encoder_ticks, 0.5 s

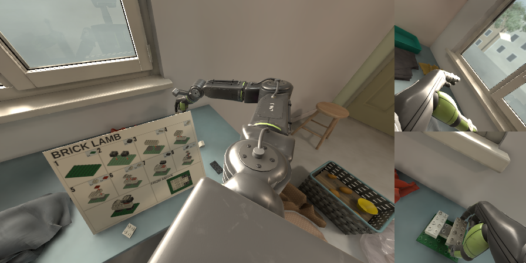R joints 84 92 -94 94 80 -41 40, 462 -533 829, 12 25 -96, 89 -46 -1, 38, tips 15 10 124, 14 82 125, 6 45 63, -10 42 56, -22 42 51. L joints 30 31 1 134 33 -71 100, 511 203 1087, 62 -77 -12, -78 -63 -2, 96, tips 15 12 123, 21 -106 124, 4 -106 125, -13 -107 122, -28 -104 102. Torso joints 309. Head -59 44. Camera 63 -72 1282, 37 -61 -70, -86 -52 0
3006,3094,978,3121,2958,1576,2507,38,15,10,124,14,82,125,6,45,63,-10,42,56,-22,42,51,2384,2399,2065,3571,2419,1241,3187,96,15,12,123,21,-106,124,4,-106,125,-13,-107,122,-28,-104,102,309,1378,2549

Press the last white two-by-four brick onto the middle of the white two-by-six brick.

2991,3071,968,3121,2909,1592,2577,23,18,49,115,19,45,116,6,45,63,-11,42,56,-21,41,51,2384,2399,2065,3570,2419,1242,3187,96,15,12,123,21,-106,124,4,-106,125,-13,-107,122,-28,-104,102,309,1378,2549
